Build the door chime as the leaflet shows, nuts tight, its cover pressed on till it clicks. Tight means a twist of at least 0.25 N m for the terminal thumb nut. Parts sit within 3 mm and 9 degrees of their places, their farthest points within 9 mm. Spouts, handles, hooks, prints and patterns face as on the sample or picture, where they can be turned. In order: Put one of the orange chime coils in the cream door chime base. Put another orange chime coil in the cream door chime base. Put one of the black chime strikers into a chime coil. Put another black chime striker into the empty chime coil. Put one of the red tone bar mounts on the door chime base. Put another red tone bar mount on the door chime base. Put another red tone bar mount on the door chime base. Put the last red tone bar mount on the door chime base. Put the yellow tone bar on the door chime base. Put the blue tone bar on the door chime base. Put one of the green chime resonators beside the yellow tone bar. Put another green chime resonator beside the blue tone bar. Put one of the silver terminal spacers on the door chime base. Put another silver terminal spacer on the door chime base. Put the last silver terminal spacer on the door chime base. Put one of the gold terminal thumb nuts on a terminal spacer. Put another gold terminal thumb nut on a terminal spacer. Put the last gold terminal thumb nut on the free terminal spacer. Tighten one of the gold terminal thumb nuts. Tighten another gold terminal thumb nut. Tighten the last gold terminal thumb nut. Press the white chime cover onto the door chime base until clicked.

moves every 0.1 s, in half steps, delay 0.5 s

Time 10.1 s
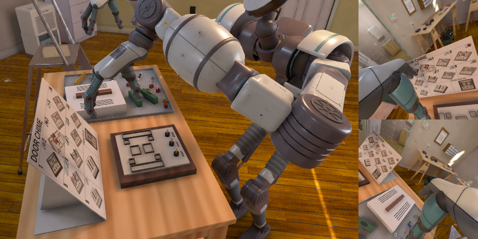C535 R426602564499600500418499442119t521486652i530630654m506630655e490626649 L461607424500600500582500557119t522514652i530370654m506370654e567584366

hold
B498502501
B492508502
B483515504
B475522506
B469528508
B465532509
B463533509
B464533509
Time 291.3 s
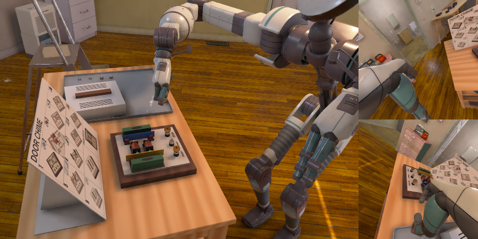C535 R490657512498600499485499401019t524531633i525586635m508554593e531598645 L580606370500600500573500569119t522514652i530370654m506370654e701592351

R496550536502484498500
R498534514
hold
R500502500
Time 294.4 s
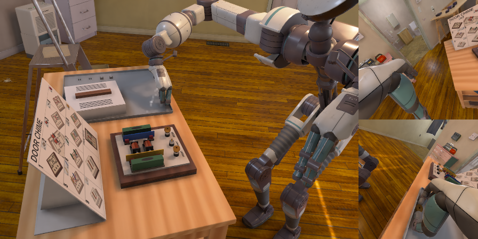C535 R490678541499600500526500404009t524536634i526577636m508554593e544599653 L580607370500600500573500569119t522514652i530370654m506370654e701592351

R501472494m500500496
R502468486500502500500m500500496
R504464468500506500500t501506498m500500496
R504462450500510500500m500500496
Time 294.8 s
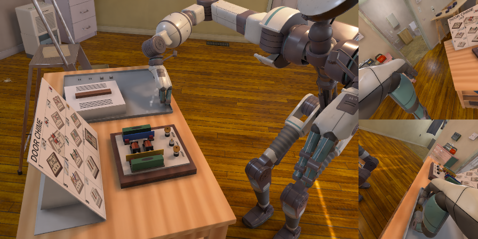C535 R490678541500600500526500404008t525536633i527576635m508554589e544599653 L580607370500600500573500569119t522514652i530370654m506370654e701592351

R507464426500514500500
R509468408500516500500m501501497
R511472397500518500500
R511476391500518500500
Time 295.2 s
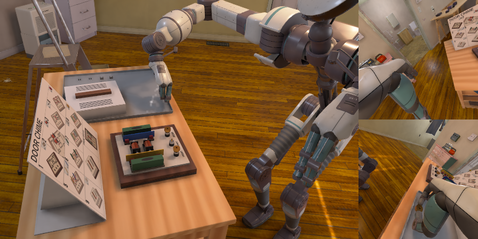C535 R490672539499600500525500403008t524536633i527575635m508554584e544599654 L580606370500600500573500569119t522514652i530370654m506370654e701592351

R511480391498520502500
R511484391498520502500
R510486388498520500500
R512490389500520500500
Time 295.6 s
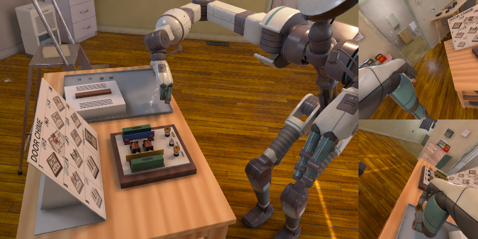C535 R492665523500600500515501401008t524537633i527576635m509555580e536599649 L580606370500600500573500569119t522514652i530370654m506370654e701592351

R512492389500520502500e426500412
R512492389498520502500
R509490390498520502500
R511492397498518502500
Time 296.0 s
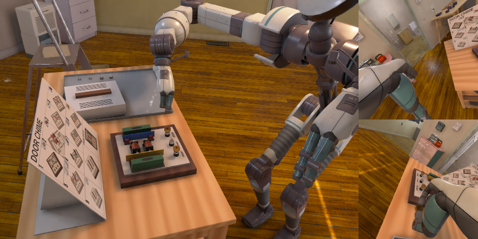C535 R494661499500600500501500400008t524537633i527576635m509555579e521600637 L580606370500600500573500569119t522514652i530370654m506370654e701592351

R509494410500516502500
R505498428500514502500e463496425
R501506456
R502516482
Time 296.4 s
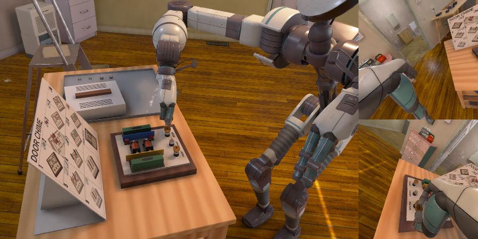C535 R497659476500600500486500401008t524537633i527576635m509555579e505600618 L580607370500600500573500569119t522514652i530370654m506370654e701592351

R500514496
R500506502498502500500
hold
hold
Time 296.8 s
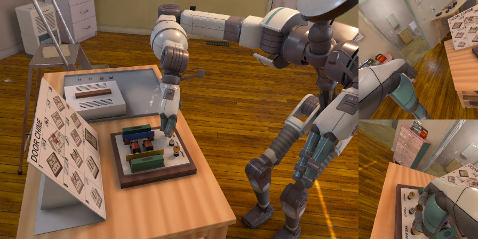C535 R498658458500600500476500403008t524537633i527576635m509555579e495600599 L580607370500600500573500569119t522514652i530370654m506370654e701593351

R500510498
R500520500500500502500
R500524500
R500520500
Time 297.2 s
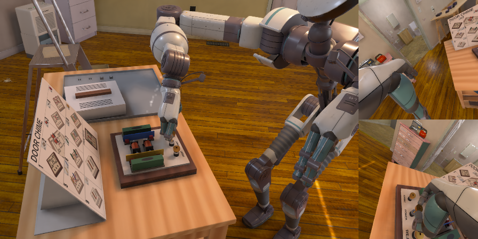C535 R499660457500600500475500403008t524537633i527576635m509555579e494601597 L580606370500600500573500569119t522514652i530370654m506370654e701593351

R500516500
R500512500
R500508500
hold
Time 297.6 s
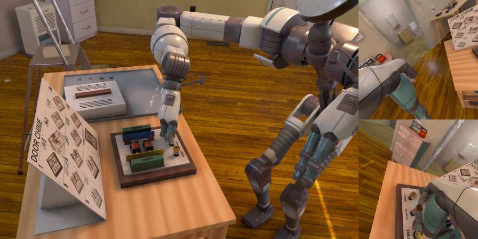C535 R499663457499600500475499403008t524537633i527576635m509555579e494602597 L580607370500600500573500569119t522514652i530370654m506370654e701593351

hold
R500504500502528500500
R500504502502558500500e492504483
R500504502500572500500
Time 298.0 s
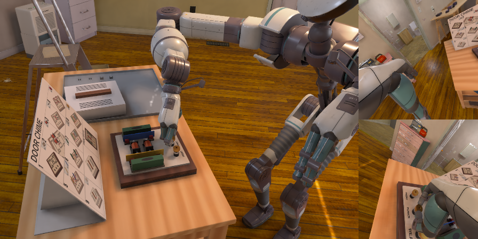C535 R499666457499600499475499403008t524536633i527575635m509555579e494604597 L580606370500600500573500569119t522514652i530370654m506370654e701593351

R500504502500572502500
R500504502502572502500e479506443
R500502502502568502500
R500502502502544502500
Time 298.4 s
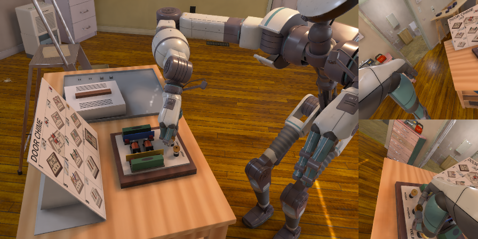C535 R499666457499600500462500407008t524537633i527575635m509555579e494604597 L580606370500600500573500569119t522514652i530370654m506370654e701593351

hold
hold
hold
Rt501504499i500497499
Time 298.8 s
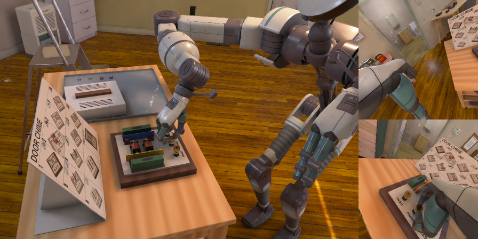C535 R499666458500600499421499438008t524537633i527575635m509555579e491606589 L580606370500600500573500569119t522514652i530370654m506370654e701592351

Rt500501500i500499500
R498502500t500499500i500501500
hold
Rt500499500i500501500
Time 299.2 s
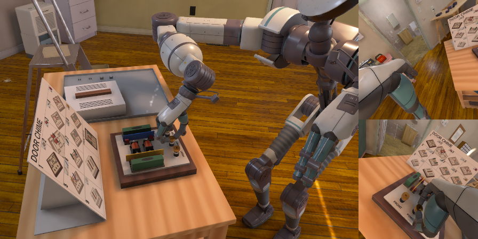C535 R499666458499600500414499449008t524537633i527575635m509555579e489606583 L580606370500600500573500569119t522514652i530370654m506370654e701592351

Rt500499500i500501500
Rt500497500i500503500
Rt500492501i499509500m500499504
Rt500492501m499500507
Rt500496500i499506500m499500507
Rt500502499i499502500m499500508
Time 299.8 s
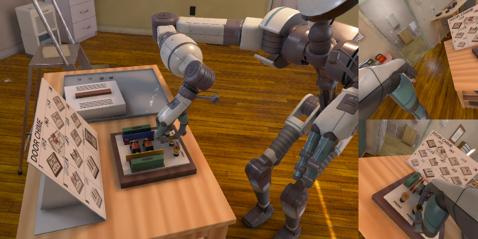C535 R499666458499600500414499449010t524535633i527576635m509555579e489606583 L580607370500600500573500569119t522514652i530370654m506370654e701592351

Rm500500506
Rm500500505
Rt500501500m500500503
hold
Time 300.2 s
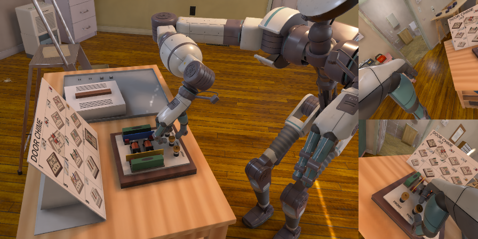C535 R499666458499600500414499449022t524527634i526585635m509555584e489606583 L580607370500600500573500569119t522514652i530370654m506370654e701592351

R500498500
R500484500
R500468500
R500454500
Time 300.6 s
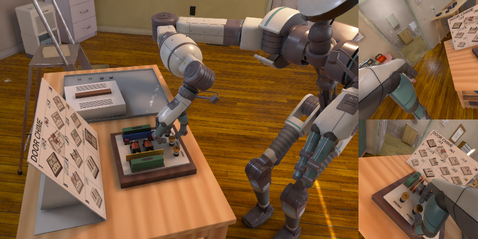C535 R499666458499600500414499449020t524530633i525586635m508555592e489606583 L580607370500600500573500569119t522514652i530370654m506370654e701592351

R502452500e498474500
R500466500 Le502498500
R500488500
hold
hold
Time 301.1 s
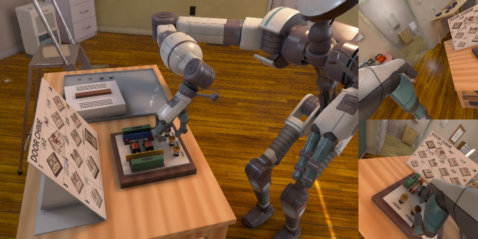C535 R499663458499600500414499449019t524530633i525586635m508554593e489605583 L580607370500600500573500569119t522514652i530370654m506370654e701592351

hold
Rt501498505i500505507m500500505
Rt501486516i501518517m499503525
Rt502473520i505534519m498529550
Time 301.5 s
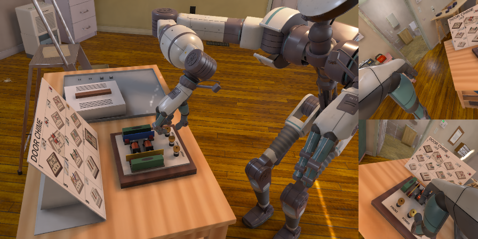C535 R499656458499600500414499449019t524530633i525586635m508554593e489601583 L580606370500600500573500569119t522514652i530370654m506370654e701592351

Rt501463514i507536511m500566554
Rt499469504i506521502m502564535
Rt496482499i504507500m502543513
Rt496493498i503504499m502522500
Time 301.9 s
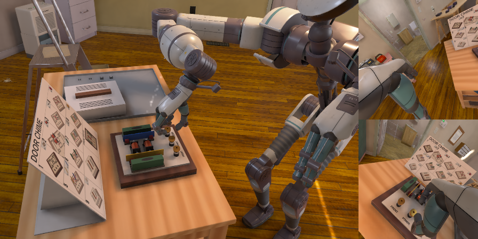C535 R499656458499600500414499449022t524529636i525589639m508554596e489601583 L580607370500600500573500569119t522514652i530370654m506370654e701592351

hold
hold
R500490500500474500500t500505501i500496501m500498500
R500482498500446500500t500509501i500492501m500493500
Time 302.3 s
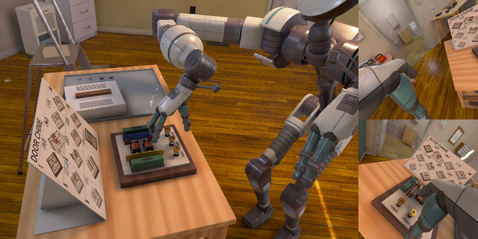C535 R499656458499600500414499449103t525493654i531626655m508609654e489601583 L580607370500600500573500569119t522514652i530370654m506370654e701592351

R500482500500428498500t500512501i500489501m500490500
R500488502500422498500t500512500i500489500m500489500
R500492500498420498500t500511500i500490500m500489500e518494547
R500494498498422498500t500511500i500490500m500489500e514492536
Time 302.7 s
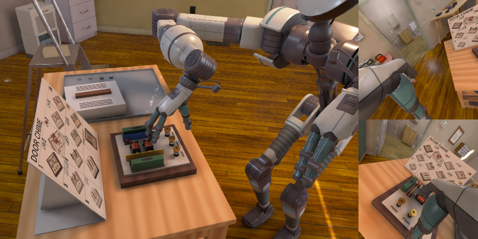C535 R499656458499600500415499448119t521487652i534629654m509630654e489601583 L580607370500600500573500569119t522514652i530370654m506370654e701592351

R498494498496426498500t500511500i500489500m500489500
R498494500496428498500t500511500i500489500m500489500
R500498502498426498500t500511500i500489500m500489500
R500496500500426498500t500511500i500490500m500489500
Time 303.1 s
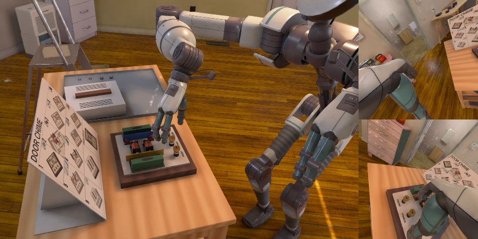C535 R499653458498600501452500412096t522501653i534616655m509618654e492601594 L580606371500600500573500569119t522514652i530370654m506370654e701592351

R500498498500424498500t500509500i500489500m500489500e484508464
R500498498500420498500t500509500i500489500m500489500
R500498498500418498500t500508500i500489500m500489500
R500498498500416498500t500509500i500494500m500489500e477512427
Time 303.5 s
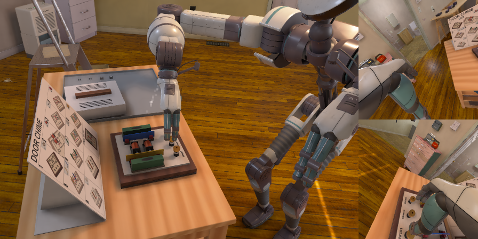C535 R499652458498600500504500400069t522514653i534603655m509605654e494600598 L580607370500600500573500569119t522514652i530370654m506370654e702592351

R500502498500420498500t500508500i500494500m500495500
R500504498500430500500t500502500m500496500
R500506498502446500500t500503500
R500504500502472500500t500503499i500497499m500496499e494500469
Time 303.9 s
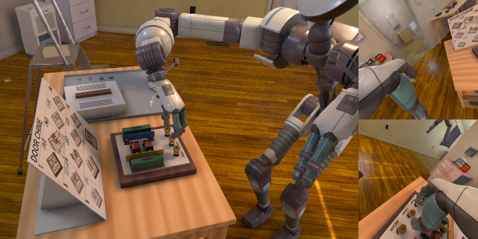C535 R499651458499600499557500418044t522525653i534589655m509591654e491602591 L580607370500600500573500569119t522514652i530370654m506370654e701592351

Rt500499500i500500499m500499500
Rt500501500
Ri500501500
R500502498500494500500
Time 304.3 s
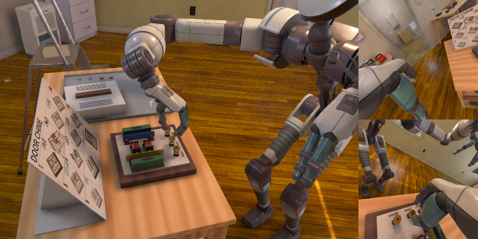C535 R499652457499600497591499459029t522533653i534582655m509583654e487605577 L580607370500600500573500569119t522514652i530370654m506370654e701592351

R500506498502480500500
R500512498502470500500
R500514498502466500500e494504463
R500516498502464500500e495502461
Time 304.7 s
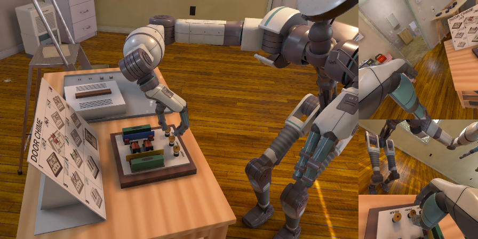C535 R499652457500600498594500465027t522534653i534581654m509581654e487605573 L580606371500600500573500569119t522514652i530370654m506370654e701592351

R500518500502464500500e495502461
R502524500502468500500
R502528500502476500500
R502528498502484500500
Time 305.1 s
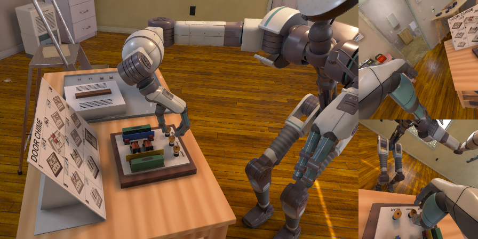C535 R499654457500600499598500480026t522535653i534581654m509581654e486606569 L580607370500600500573500569119t522514652i530370654m506370654e701592351

R500524500
R500516500
R500508500
hold
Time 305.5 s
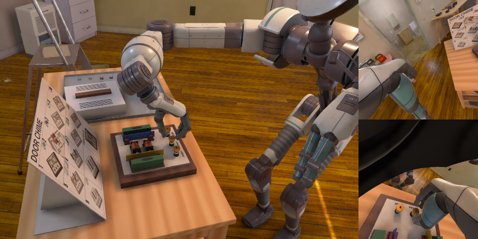C535 R500658457500600499600500504026t522535653i534581654m509581654e485607562 L580607370500600500573500569119t522514652i530370654m506370654e701592351

hold
R500500500t500502500i500499500m500497500
Rt500504500i500496500m500495500
Rm500495500
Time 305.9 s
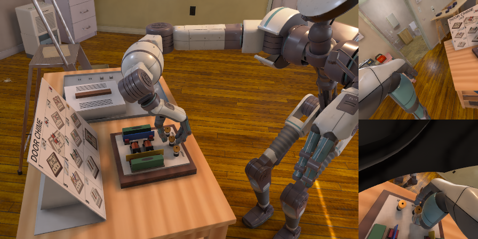C535 R500663457500600500600500509026t522535653i534581654m509581654e485610559 L580607370500600500573500569119t522514652i530370654m506370654e701592351

Rt499504500i500496500m500496500
Rt499504500i500496500m500499500
Rt500507498i499498499m499496498
Rt501514495i499495498m499492496
Rt502516495i499494498m499491496
Rt502517494i499493498m500491496
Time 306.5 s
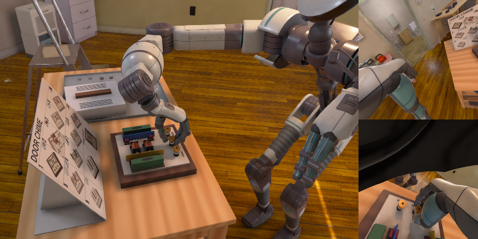C535 R500663457500600500600500509020t522538653i534578654m509577655e485610559 L580607370500600500573500569119t522514652i530370654m506370654e701592351

Rt502520493i498491497m500490496
R500500500500516500500
R502500502500554500500t502520493m499489496e507496559
R502498502500590502500i499491497
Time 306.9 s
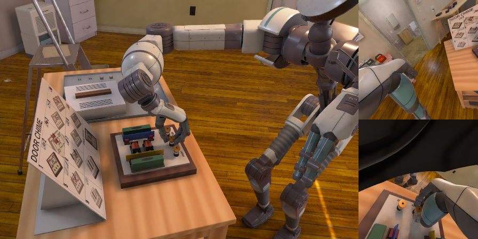C535 R500663457500600500600500509014t522541652i533576654m509575654e485610559 L580607370500600500573500569119t522514652i530370654m506370654e701592351

R502498502500604502500t502521493e519492609
R502500502498604502500t502524491i499489496m499489495
R502500502498598502500t502526491m500488495e524482598
R502498502498592502500
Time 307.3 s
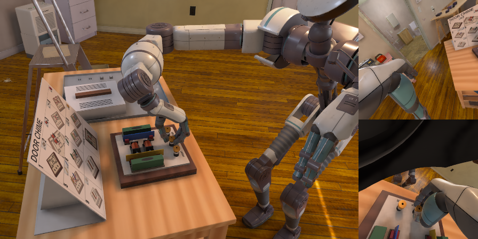C535 R499663457500600501600500500013t522541652i533575654m509575654e485610560 L580607370500600500573500569119t522514652i530370654m506370654e701592351

R502498500498584502500t502525491
R502500500498578500500t502523491i498491497m499489495
R502498500498574502500t502521493i498492498e515482540
R504498500498572502500t502519494i498493498m499490496
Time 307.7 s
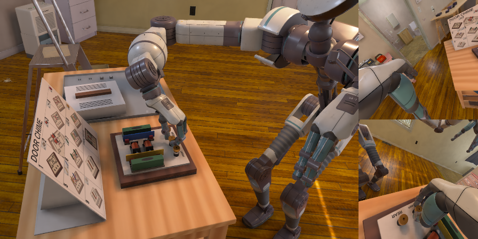C535 R499663457499600502574502433012t522542652i534574653m508574654e488608579 L580607370500600500573500569119t522514652i530370654m506370654e701592351

R504500499500570502500t501518494m499491496
R502500498500570502500t501517494i498493498
R502500498500574502500t501516495i498494498m499492497
R502500498500576502500
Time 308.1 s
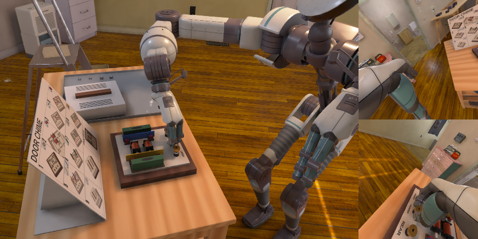C535 R500663458500600501524501403012t522542652i534575653m509575654e493605593 L580607370500600500573500569119t522514652i530370654m506370654e701592351

R502500498502582502500
R500500496502588502500i499493498
R500500496501594504500m500491496
R500500496503600504500e468510387
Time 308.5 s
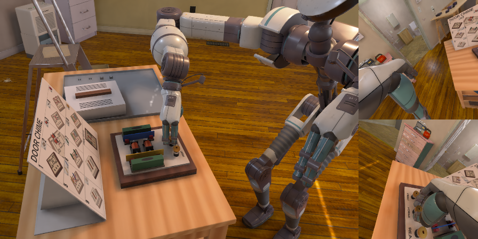C535 R500663458500600501473501404013t521541652i534575654m509574654e494604597 L580607370500600500573500569119t522514652i530370654m506370654e701592351

R500500496504606502500
R500500496504606502500e478516366
R500500496506600503500e483494377
R500500496506584503500e489446394
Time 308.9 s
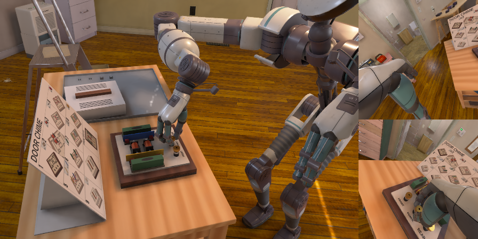C535 R500663457501600500423501436013t521541653i533575654m508574654e491606589 L580606370500600500573500569119t522514652i530370654m506370654e701592351

R500500498506568503500e494412415
R500498498504560502500e498410431
R498498500504544500500e502442450
R498498500504520500500
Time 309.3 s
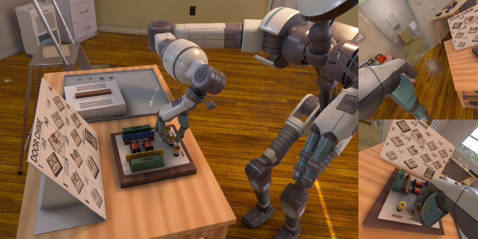C535 R501663457502600499400502506013t521541653i533575654m508574654e486610566 L580607370500600500573500569119t522514652i530370654m506370654e701592351

hold
hold
Rt502512497i499496499m500494498
Rt501505498i500498499m500497499
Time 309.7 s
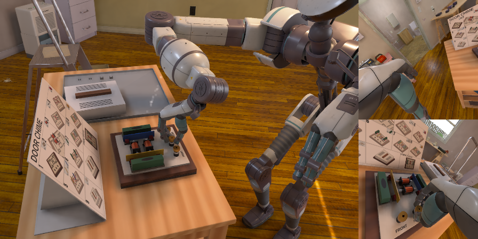C535 R501663457501600500415501553013t521541653i533575654m508575654e484596549 L580607370500600500573500569119t522514652i530370654m506370654e701592351

Rt499500500i500500499m500500499
Rt500499500i500501500m500501500
hold
Ri500501501m500501500
Rt500499500i500502500m500502500
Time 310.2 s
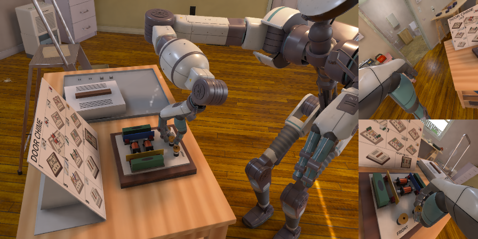C535 R501663457501600501417500556013t521541653i533575654m508575654e484593545 L580607370500600500573500569119t522514652i530370654m506370654e701592351

Rt500497500i500504500m500504500
Rt500496500m500504500
Rt500497500i500501500
Ri500501500
hold
Rm501501500
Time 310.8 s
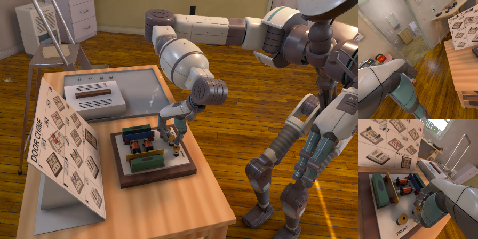C535 R500663457501600501417500556017t521539653i534577654m508576654e484593545 L580607370500600500573500569119t522514652i530370654m506370654e701592351

R500500500498466500500
R502502500498420498500e502480569
R501500504498392498500
R501498506498384498500e513482626
R501498504498384500500i500501500
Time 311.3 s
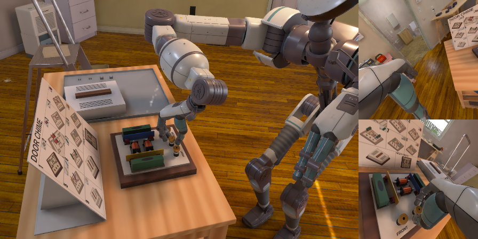C535 R500663457501600501417500556025t521535653i534580654m508581654e484593545 L580607370500600500573500569119t522514652i530370654m506370654e701592351

R502498502496388500500e525504638
R500500504496396498500 Le500500500
R500498504496406498500
R498494502496414498500
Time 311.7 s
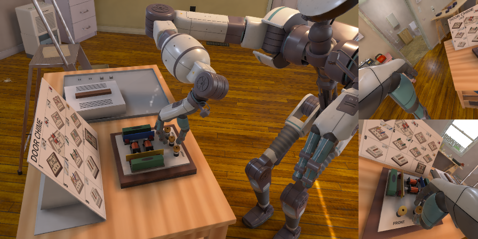C535 R501663456501600502403501523026t521535653i534581654m509582654e485590557 L580607370500600500573500569119t522514652i530370654m506370654e701592351

R502504502497422496500
R498500500496430498500e513496538
R498500500496434498500
R498500500498436498500e505492509 Le500500498
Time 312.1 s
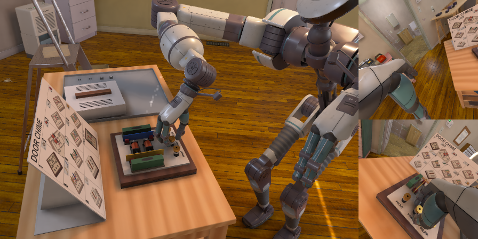C535 R501663457500600503422502438026t521535653i534582654m509582654e489589583 L580607370500600500573500569119t522514652i530370654m506370654e701593351

R498500500498438498500
R498500500498438498500
R498500500498436498500
R498502500500434498500
